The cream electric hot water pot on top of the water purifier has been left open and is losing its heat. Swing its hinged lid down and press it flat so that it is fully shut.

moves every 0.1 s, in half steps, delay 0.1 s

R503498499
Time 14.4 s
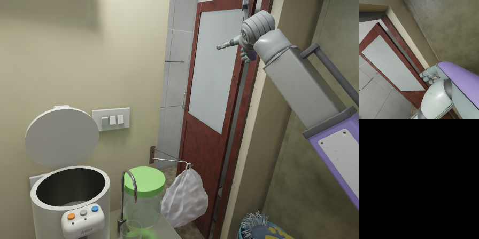C519 R548501460451534580586506551093t515490622i521603619m504605623r487605619l472601598e563502391

R503498499m500499500
Ri498500500m500485501r500493502l500498501
Ri496500500m500461494r500464501l501481507
Ri495500500m501443477r501442485l504457503
Rm502449466r503440464l509440482
Rm502471471r504462462l509452467
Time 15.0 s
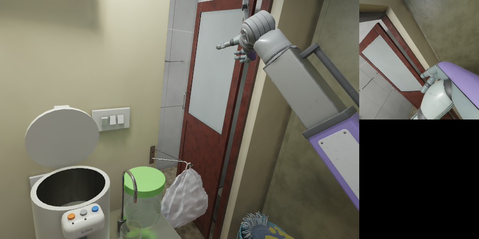C519 R548501460451534580586506551075t515490622i517603619m505555611r487557615l474570605e563502391

Rm501489484r503484472
Rm501497494l502495487
Rl502498494
R495500497498496496500t500504500i499497501r500500497
R484504491498488489500t500508500i499494502m500500499r500500498
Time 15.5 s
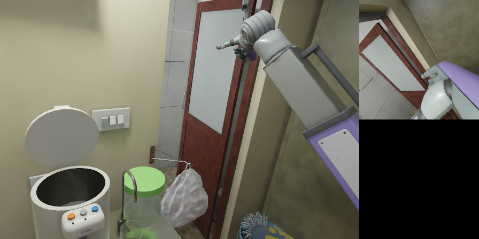C519 R548501460451534580586506551065t515490622i516603619m506536588r491531579l481533572e563502391

R470508484495480479500t500510500i500491503
R462512478494476474500t500511500i500490503
R455512477493472471500t500511500i500490502
R454514475494470469500t500503500i500498500
R454514475496468468500t500511500i500489501m500499498r500499498l501500498
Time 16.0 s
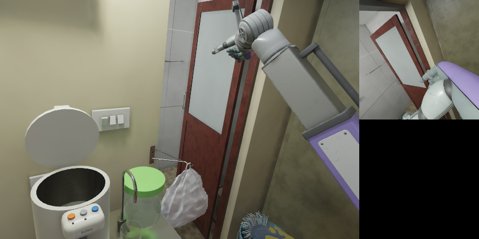C519 R539504456445547569576493565043t515505622i515590622m506536587r492532578l482532571e561502389

R454514475497470469500t500498500i500501500m499500500r500500499l500501500
R454512475499470470500t500501500i500498501m500500501
R452512474498470472500t500499500i499500500r500500501
R452514474499468470500t500502500l501500501
R454514475499468470500t500507500i500491501m500500499r500500499l501500500
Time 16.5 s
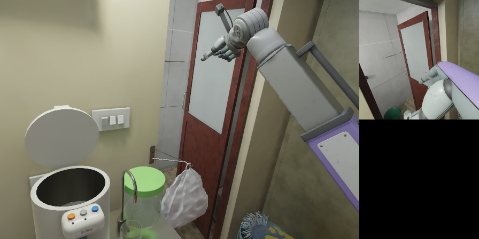C519 R527508449444563554554478581038t515508622i515586623m506536587r492531578l481533570e558502387

R453514477500468471500t501522497i502477500m500499496r500499496l501499497
R453512477500468471500t500500499i500501500m500501500r500500499l501500500
R452514474503468471500t500494500m500500501r500500501l500500501
R452514474503468471500
R452514474505468472500m500500501
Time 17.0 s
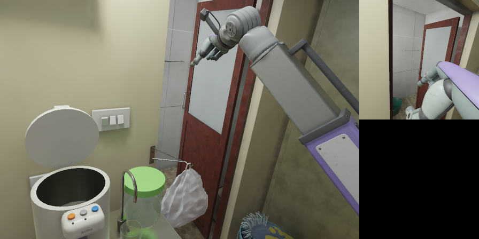C519 R516512444449575542527468591029t515515622i515580623m506536586r492531577l482532570e553501385

R451514476505468472500
R452514474507468473500
R452514474507468473500
R454514475507466476500
R452514474507466476500
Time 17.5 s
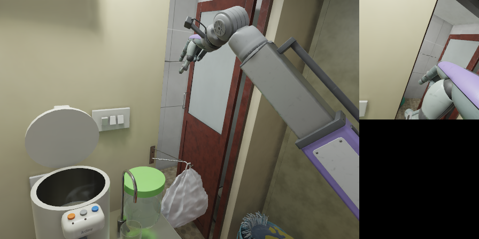C519 R503517437460586533491461592036t515510622i515585623m506536587r492531578l482532570e546501384

R452514474508466474500
R452514474510466475500
R452514474510466475500
R453514473510466478500
R452514471510466478500
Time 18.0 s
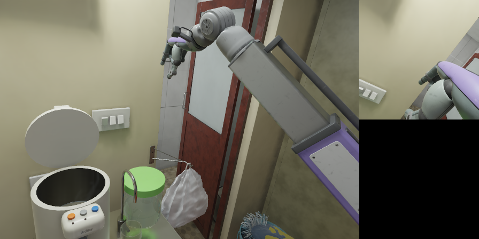C519 R491521430470591529458460582036t515510622i515585623m506536587r492531578l482532570e539502384

R453516473512466479500
R452516474513466477500
R452516471515466479500
R452516471514466480500
R453516473514464480500
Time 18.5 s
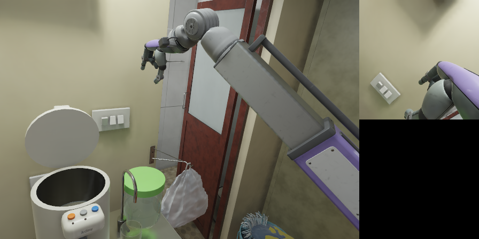C519 R479525424479592532431463562036t515510622i515585623m506536587r492531578l482532570e530503383

R453516473515464481500
R452516471517464483500
R452516471516464484500
R452516471516464484500
R453516470517464485500
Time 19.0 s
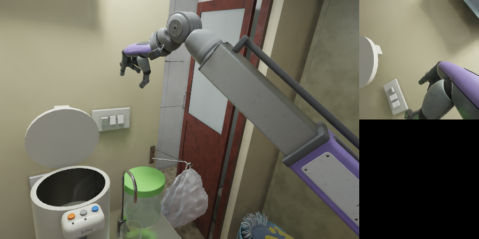C519 R467529418483591539411469533036t515510622i515585623m506536587r492531578l482532570e521505382

R453516470517464485500
R453516470519464486500
R450516470518464488500
R451518469520464489500
R451518469520464489500
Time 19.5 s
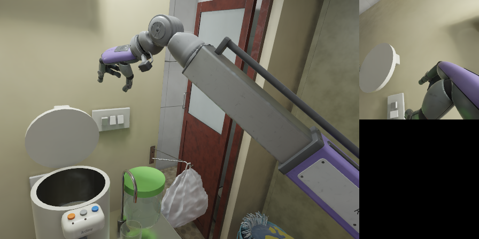C519 R454534411481586547402478502036t515510622i515585623m506536587r492531578l482532570e512507381

R453518470520464489500
R453516470520464492500
R451518469520464492500
R451518469522464493500
R450520470522462493500
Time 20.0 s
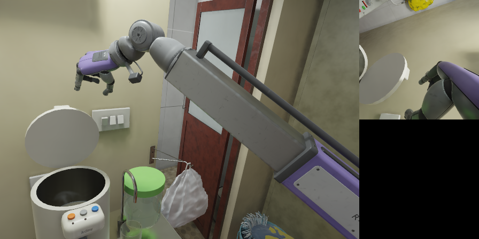C519 R441538404473579555405489470036t515510622i515585623m506536587r492531578l482532570e502511379

R451518469522462496500
R458516473519468496500
R467512477516474499500
R480506486510484500500
hold
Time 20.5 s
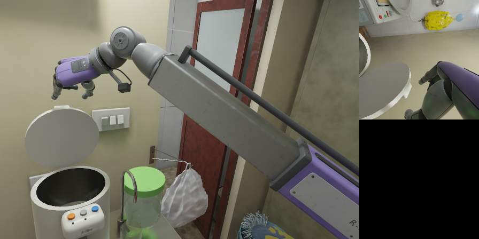C519 R430542398461571559416500445036t515510622i515585623m506536587r492531578l482532570e493515378

hold
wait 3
R504496501
R507494500
hold
hold
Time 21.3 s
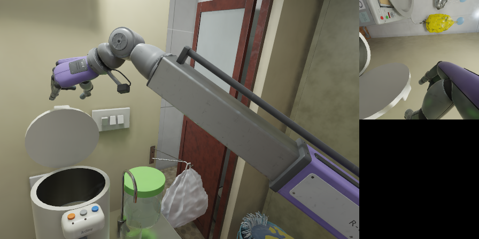C519 R429542398460571559417500444036t515510622i515585623m506536587r492531578l482532570e492515378

hold
R487508505498500499500t500501500i500499500
R474518509497498498500t500505500i500495500
R468534512495498497500
R477540509495498497500i500494500
R488536506495498497500i500494500
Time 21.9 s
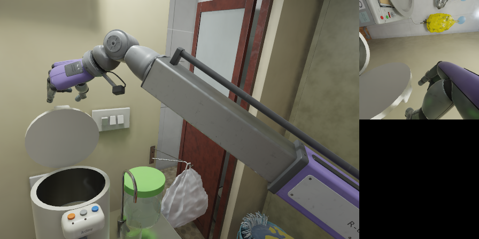C519 R425546399461572557418500443030t515514622i515580623m506536587r492531578l482532570e488517380

R498526503i500495500
Rt500502500i500495500
Rt500503500i500496500
Rt500503500i500495500
R503498499t500503500i500495500
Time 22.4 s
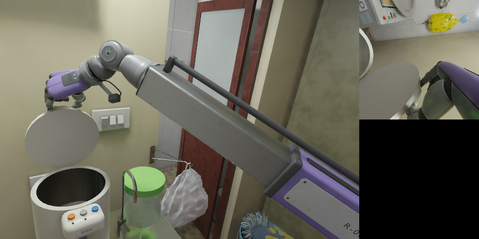C519 R423552400462574555418500443024t515517622i515574623m506536587r492531578l482532570e486521382

Rt499504500i500495500
Rt500504500i501499500
Rt500503499i501494499
Rt501508498i502488498m500499497r500499497l501500498
Rt501514497i502482497m500498496r500499496l502499496
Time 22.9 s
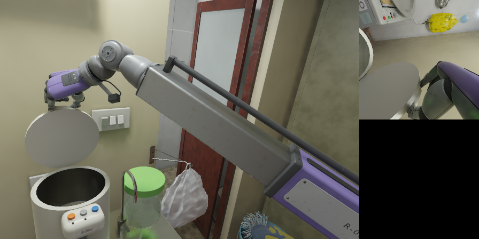C519 R423552400462574555418500443020t515519622i515572623m506536587r492531578l482532570e486522382

Rt501515497i502482497m500498496r500499496
Rm500498496r500499496l502499496
Rm500498496r500499496l502499496
Rt501515496m500499496r500499496l501499496
R511498491m500499496r500499496l501499496
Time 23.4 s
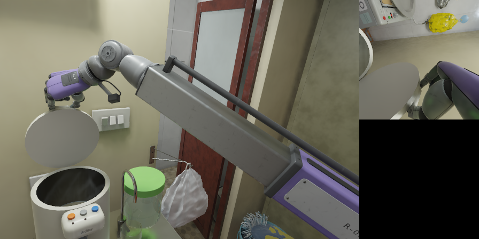C519 R423552400462574555418500443017t515520622i515570623m507534581r492530573l483531564e486521382

R523498474m500499496r500499496
R539502451m500499496r500499496l500500497
R552508431m500499496r500499496
R562518421m500499496r500499496
R562528421t502514497m500499496l500501499
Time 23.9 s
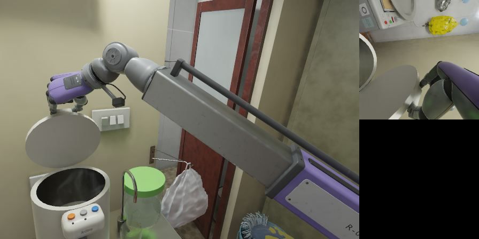C519 R429553392461574555418500443016t515520622i515570623m507532575r492528568l483530559e491523374

R558538423
R556548427498500499500m500500497r500501498l500501499
R551558433
R549566439
R545574446m500501499r499501498l501500500
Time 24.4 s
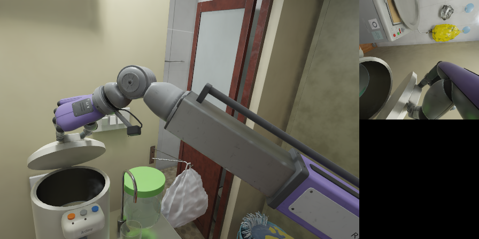C519 R441563374461574555418500443016t515521622i515570623m507532570r492528565l483531557e505532358

R539582451
R532580461
R525576471
R518562481
R512550489
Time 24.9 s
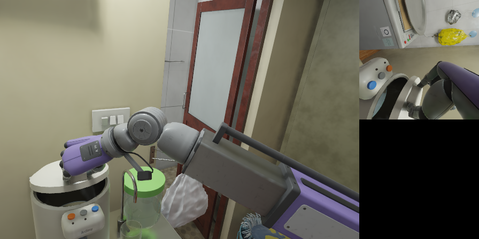C519 R449581363461574555418500443016t515521622i515571623m507533570r492529564l483531557e513549348

R509536494
R508526496
R507518497
R506512499
R503510499
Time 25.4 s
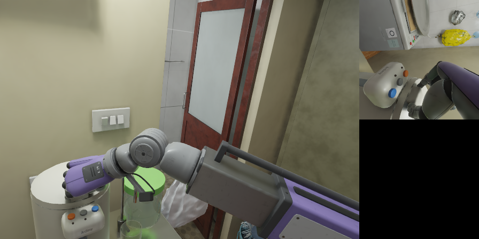C519 R451591361461574555418500443016t514521622i514571623m507533570r492529564l483531557e515557346

hold
Rt506512498
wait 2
R502504501t503506499i501491499r500500499
R502502501t500501500i500501500r501500500l501500500
R501498503t500499500r499500500l499500500
R501492503r499500500l499500500
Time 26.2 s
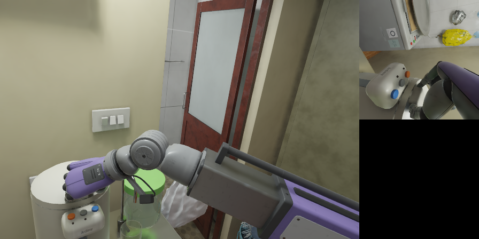C519 R451591360462574555418500443017t511521621i514573623m507533570r493529564l483531556e515558346

R502480501t501499500i501500500l500500501
R505464496t500499500i500501500l501500500
R510438490t500495500i500505500m500500501l501500501
R515416481t501492500i500509499m500502505r500500503l500500506
R522406472t502490500i500510499m500501510r500502510l501499507
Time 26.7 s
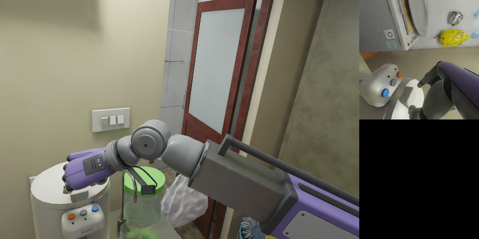C519 R452583359462574555418500443023t512517622i515577623m507533570r492529565l482531557e516553345

R527408468t502489500i500510499m500500510l500500506
R528422466i500507500m499502511l501500506
R525440471t501496500r500501504l500502507
R515466481m500503505r500501503
Rt501501500m500501502
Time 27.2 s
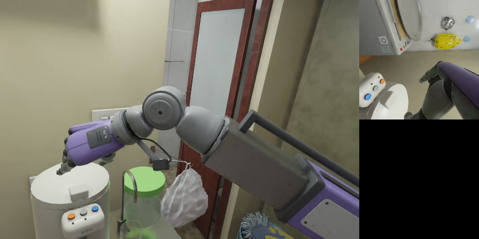C519 R457565352462574555418500443042t514505622i515589622m506535585r492531576l483531568e520537339

Rr500500501l500501502
R502498501
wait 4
R502500501
hold
R502498501
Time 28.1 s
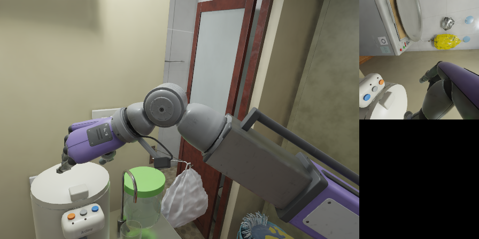C519 R457565351462574555418500443041t515506622i515589622m506536586r492531578l482532570e520535339

hold
hold
hold
hold
hold
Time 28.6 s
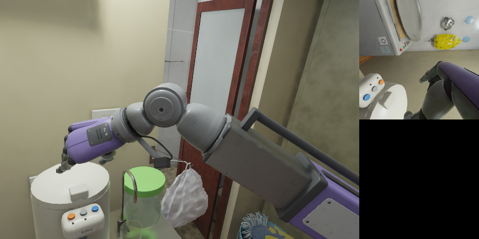C519 R457565351462574555418500443041t515506622i515589622m506536586r492531578l482532570e520535339

hold
hold
hold
hold
hold
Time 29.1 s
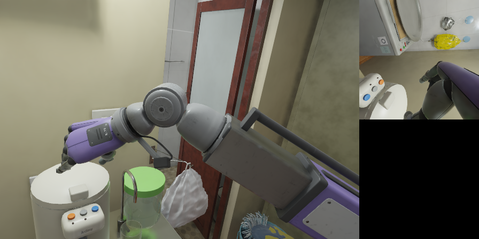C519 R457565351462574555418500443041t515506622i515589622m506536586r492531578l482532570e520535339

done
